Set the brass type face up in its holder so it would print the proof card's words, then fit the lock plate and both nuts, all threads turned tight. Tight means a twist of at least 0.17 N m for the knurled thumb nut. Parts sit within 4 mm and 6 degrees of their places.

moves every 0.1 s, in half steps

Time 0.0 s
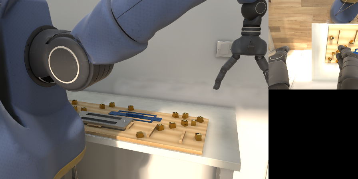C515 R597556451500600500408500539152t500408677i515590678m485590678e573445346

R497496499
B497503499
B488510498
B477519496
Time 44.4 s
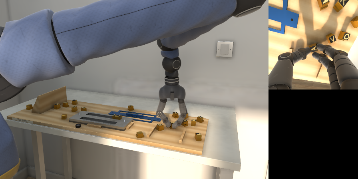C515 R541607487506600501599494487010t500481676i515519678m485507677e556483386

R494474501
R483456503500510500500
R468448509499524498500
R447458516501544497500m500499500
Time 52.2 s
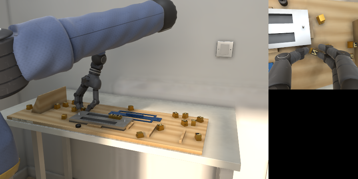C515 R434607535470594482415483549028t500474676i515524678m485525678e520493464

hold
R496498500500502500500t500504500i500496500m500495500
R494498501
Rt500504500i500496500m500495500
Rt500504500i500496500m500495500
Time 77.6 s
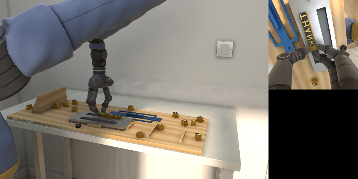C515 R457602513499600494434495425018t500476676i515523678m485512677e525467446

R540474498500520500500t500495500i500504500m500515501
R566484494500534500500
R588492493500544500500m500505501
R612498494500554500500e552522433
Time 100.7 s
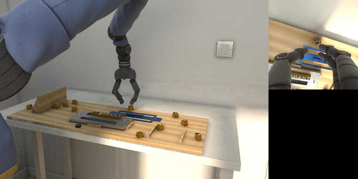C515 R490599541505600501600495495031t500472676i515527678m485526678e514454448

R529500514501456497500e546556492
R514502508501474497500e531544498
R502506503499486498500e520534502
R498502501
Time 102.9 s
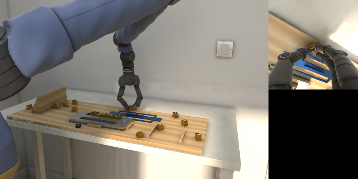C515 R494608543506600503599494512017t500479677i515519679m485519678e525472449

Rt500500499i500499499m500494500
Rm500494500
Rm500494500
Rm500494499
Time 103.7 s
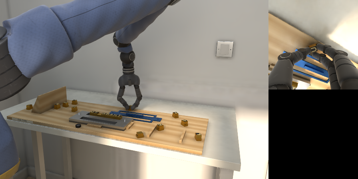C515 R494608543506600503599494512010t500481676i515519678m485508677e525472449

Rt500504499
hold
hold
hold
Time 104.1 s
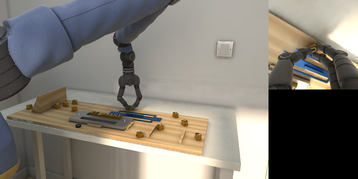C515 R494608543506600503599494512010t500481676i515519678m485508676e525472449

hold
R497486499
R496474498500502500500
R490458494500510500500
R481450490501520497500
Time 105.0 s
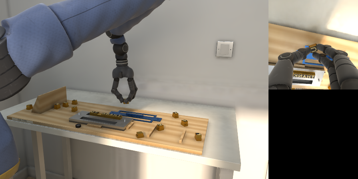C515 R485597539508600501596492473009t500481676i515519678m485508676e523468448

R436496472500582496500e485516530
R435498471498584497500e486518529
R435498471498586497500
R432498470498588497500
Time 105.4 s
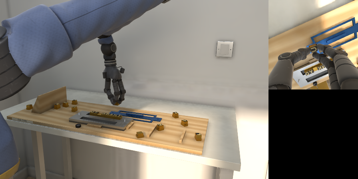C515 R472597533510599495562490422009t500481676i515519678m485508676e520470453

R433498472496588498500
R434498469495588499500e488526528
R434498469495590499500e492526523
R432498470495590499500e498528517
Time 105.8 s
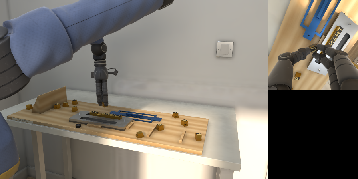C515 R458597526506599487501487401009t500481676i515519678m485508676e518475458

R436498472495586499500e489496509
R443496473496580500500e481466499
R450494478497566499500e483458494
R461496481498550501500e492474493
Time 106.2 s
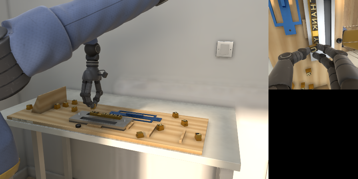C515 R446597521498598483447484417009t500481676i515519678m485508676e515470459

R474500487499532503500e501498497
R487504494499518503500e508510498
R495504499499508503500
R497500499
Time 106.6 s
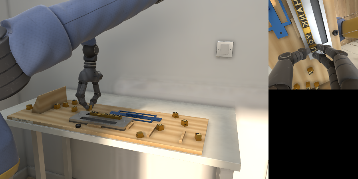C515 R442598519494598483434483427009t500481676i515519678m485508676e515470458

hold
hold
R496500498
R497506499500502500500
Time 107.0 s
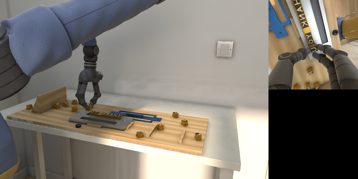C515 R442598519494598483434483427009t500481676i515519678m485508676e516470458

R497508499
R497508499500502500500
R497508499499502498500
R499510498
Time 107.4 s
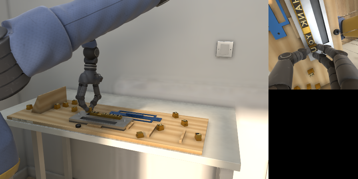C515 R442601519493598482432482428009t500481676i515519678m485508676e516472459

R498510501
R498508501
R498504501
R498500501
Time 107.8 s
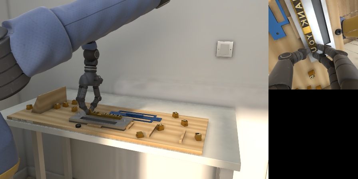C515 R442603519494598482432483428009t500481676i515519678m485508676e516473460

R498500501506500499500
R499500498511500496500
R497500495513500495500
R494500494513500495500
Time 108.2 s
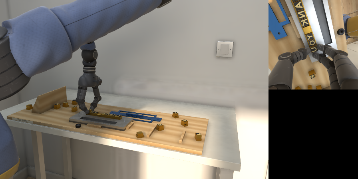C515 R442604519496599489432490427009t500482676i515519678m485508676e517473458

R495502496511500496500
R496500498508500498500
R498500497
hold
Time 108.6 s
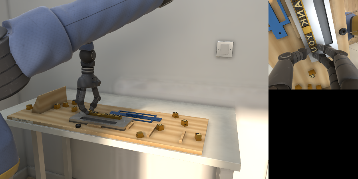C515 R442604519498600494432494427009t500482676i515519678m485508676e518473457

hold
Rt500502499i500495499
R497500499500502500500t500501500i500498500
Rt500499500i500501500m500501500
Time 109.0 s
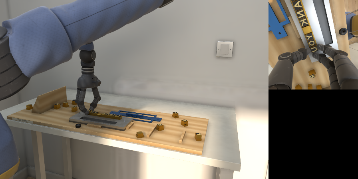C515 R442604519498600495432494427009t500482676i515520679m485508676e519473457

R497498499t500497500i500502499m500503500
R497490499t500496500i500503499m500504500
R497478499t500495500i500504499m500505500
R493456500500498500500t500496501i500503500m500512501e492472491
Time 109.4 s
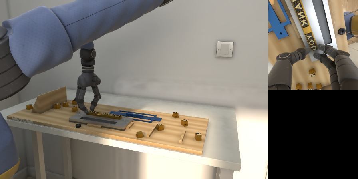C515 R442601519497600494431494427018t500477676i515524678m485512676e519472456

R487436501i500501500m500511501
R469418506m500509501
R450412513497498499500t500499500i500499500
R425424522497494499500e444456527
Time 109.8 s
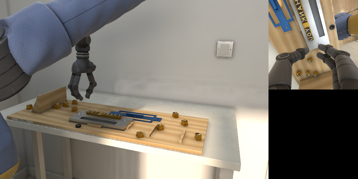C515 R435584521498600494433494426025t500475677i515524678m485523678e514462455

R404442530500494500500e430464543
R386464535500492500500e418480558
R377480538500492500500e410494568
R372492539500492500500e405502571
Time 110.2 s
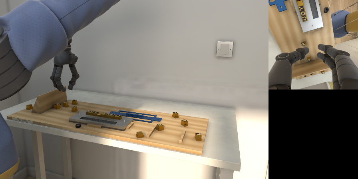C515 R411578529498600494437494422026t500475676i515524678m485523678e496456467

R371496537500492500500e402504566
R371498537501492502500e400508562
R372500539501492502500e397510557
R372504539501492502500
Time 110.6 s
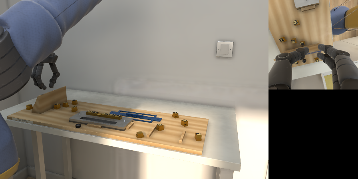C515 R384578537498600493442493419026t500475676i515524678m485523678e473457480

R374514538503492501500
R386530535502492499500
R401546529502494499500
R425560522501494502500e431544537
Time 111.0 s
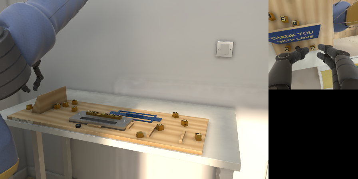C515 R363584543500600492446493416026t500475676i515524678m485523678e450463491

R447566517
R473562509
R489552502
R499536498503500501500
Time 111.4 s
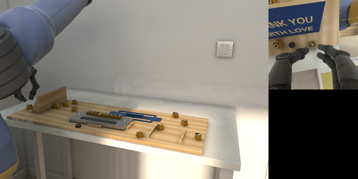C515 R355598546499600492447493415026t500475676i515524678m485523678e443471496

R501520497
hold
R499500498
hold
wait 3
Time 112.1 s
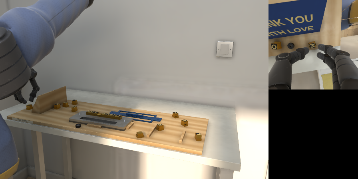C515 R355600546499600493447494415026t500475676i515524678m485523678e443473497

R502500499
hold
hold
hold
R502510499t500499500i500501500m500501500
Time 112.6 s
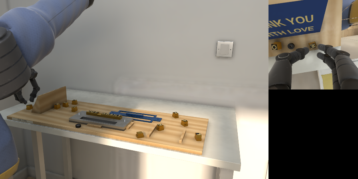C515 R355601546499600493447494415026t500475676i515524678m485523678e443473497

R502520499500502500500
R502526499
R500522500
R499518498
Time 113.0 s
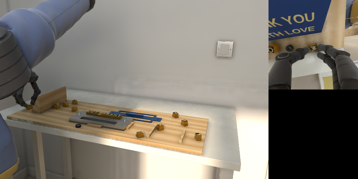C515 R356606546499600493447493416027t500474676i515524678m485524678e444477498

R499512498
hold
R499500498
hold
hold
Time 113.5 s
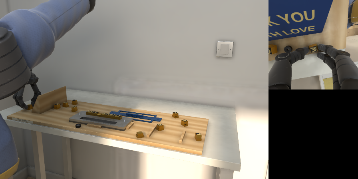C515 R356608546499600493447493416027t500474676i515524678m485524678e444478499

Rt500504500i500496500m500497500
Rt500505500i500495500m500496500
Rt500505500i500495500
Rt500505500i500495500m500496500
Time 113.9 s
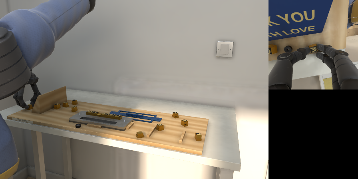C515 R356608546499600493447493416019t500479677i515520678m485520678e444478499

Rt500505500i500495500m500496500
Rt500499500i500500499m500496501
Ri500500499m500496500
Rm500495500
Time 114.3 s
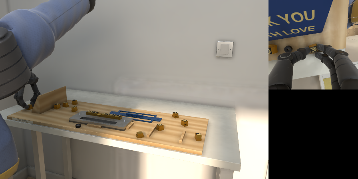C515 R356608546499600493447493416016t500479677i515520678m485516678e444478498

Rm500495500
Rm500495500
Rm500495500
Rm500495500
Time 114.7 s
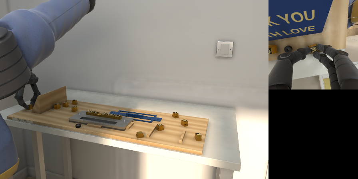C515 R356608546499600493447493416014t500479677i515520678m485510678e444478498

Rt500503499i500498499m500499499
Rt500505498i500496499m500499498
hold
Rt500504499m500499500
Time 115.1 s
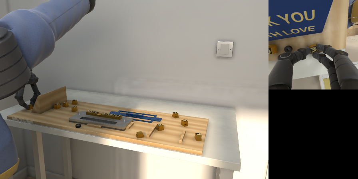C515 R356608546499600493447493416010t500481676i515519678m485508676e444478499

Ri500496499
R499496498
R499486498
R499474498i500495499
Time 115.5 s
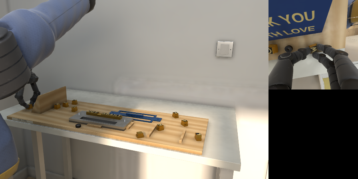C515 R356606546498600493447493416010t500481676i515520678m485507677e444478498

R502450496e502466487
R509428492
R528408484
R550404474498502501500
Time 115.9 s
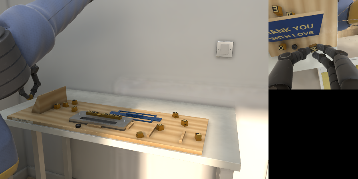C515 R360590544499600494447494416010t500481676i515519678m485507677e447468494

R579414464496504500500
R599432455496504500500e594456451
R616458445496504500500e608468447
R625478440496506500500e614482446
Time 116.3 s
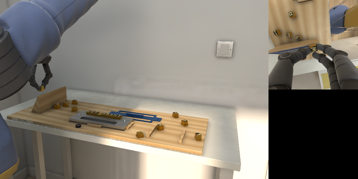C515 R382578534497600492444492418010t500481676i515519678m485507677e467458483

R629492440493506500500e615494443
R627498441493506500500e611500441
R627498441493506500500e608502436
R627498441e604502429
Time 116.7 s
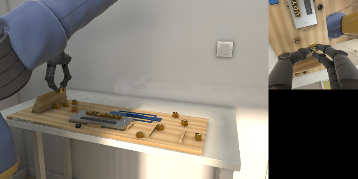C515 R409578522496599489440489420010t500481676i515519678m485507677e492457469

R626500439495504499500e601502423
R626500439495506499500e597504419
R626498442493506500500e592506415
R627500441e587508411
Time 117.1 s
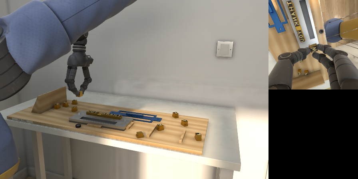C515 R437578510495599486438486423010t500481676i515519678m485507677e514457451

R626502442496504500500e581510408
R625508440496506500500e576514408
R618524444495506499500e569526419
R606538451495504499500e559534434
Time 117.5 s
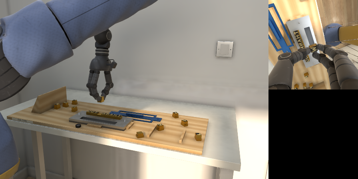C515 R463582498494599484435484426010t500481676i515519678m485507677e531460431

R584558461e546542455
R560568472496502498500e537544476
R534568483i500494498m500499500e524544498
R514556492499502498500e515534505
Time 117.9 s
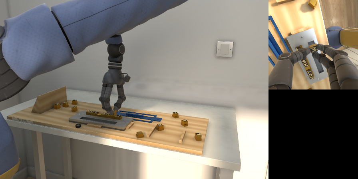C515 R475596492494598482434482427009t500481676i515519678m485507677e539469425

R502538496
R499520498
R496508498
R497502499
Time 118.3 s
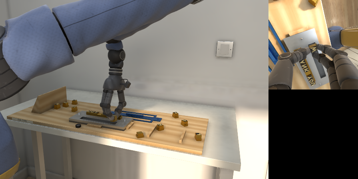C515 R475601492494598482434482427009t500481676i515519678m485507677e540472426

hold
hold
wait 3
R495496499
hold
